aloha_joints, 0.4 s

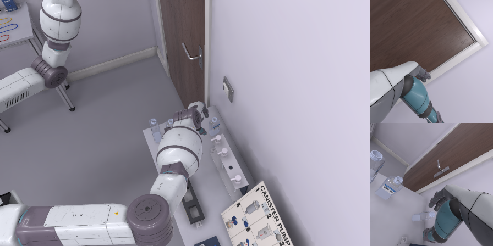R joints 107 46 -116 89 72 -32 2, 830 -249 174, 26 -25 -93, 68 73 -1, 64, tips 21 16 153, 34 100 155, 9 100 154. L joints 76 13 -11 95 46 -66 86, 822 49 769, 30 -96 0, -96 -30 -2, 119, tips 21 14 152, 30 -130 154, 6 -130 154. Torso joints 556. Camera 312 -803 1458, 31 41 -86, 75 -66 -5
[1.332, 0.219, -0.190, 1.659, 0.802, -1.149, 1.508, 1.00, 0.021, 0.014, 0.152, 0.030, -0.130, 0.154, 0.006, -0.130, 0.154, 1.869, 0.805, -2.016, 1.548, 1.256, -0.566, 0.031, 0.54, 0.021, 0.016, 0.153, 0.034, 0.100, 0.155, 0.009, 0.100, 0.154, 0.556]

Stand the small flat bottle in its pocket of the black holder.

[1.333, 0.219, -0.190, 1.659, 0.802, -1.149, 1.508, 1.00, 0.021, 0.013, 0.152, 0.030, -0.130, 0.154, 0.006, -0.130, 0.154, 1.750, 0.776, -1.857, 1.352, 1.775, -0.549, -0.837, 0.54, 0.021, 0.016, 0.153, 0.034, 0.100, 0.155, 0.009, 0.099, 0.155, 0.556]
